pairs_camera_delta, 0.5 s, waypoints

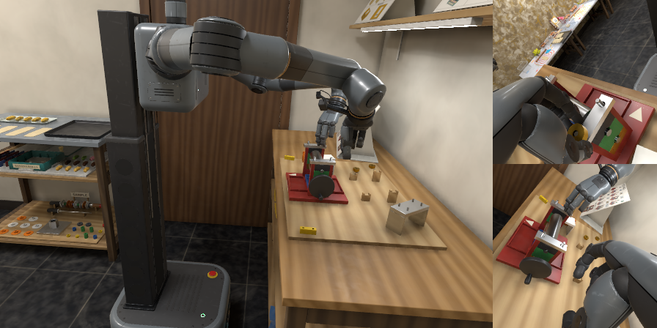R 276 -24 893, -4 93 37, 32 -35 88, 28, tips 18 16 108, 27 77 109, 6 44 75, -13 40 66. L 290 -87 1220, -5 93 37, 50 -30 81, 24, tips 20 -26 124, 25 -66 124, 6 -67 125, -14 -43 56. Base. Camera 1283, 4 -93 -37

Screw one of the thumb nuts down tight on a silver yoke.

R: position x=+0 y=+0 z=+0 grip=-1 thumb thumb_x=+0 thumb_y=+1 thumb_z=+0 index index_x=+0 index_y=-1 index_z=+1 middle middle_x=+0 middle_y=+0 middle_z=+0 ring ring_x=+0 ring_y=+0 ring_z=+0 | L: position x=+0 y=+0 z=+0 rotation rx=+0.4 ry=-16.7 rz=-6.6 grip=+4 thumb thumb_x=-3 thumb_y=+2 thumb_z=+0 index index_x=+0 index_y=-3 index_z=+0 middle middle_x=+0 middle_y=-3 middle_z=+0 ring ring_x=+0 ring_y=+1 ring_z=+6
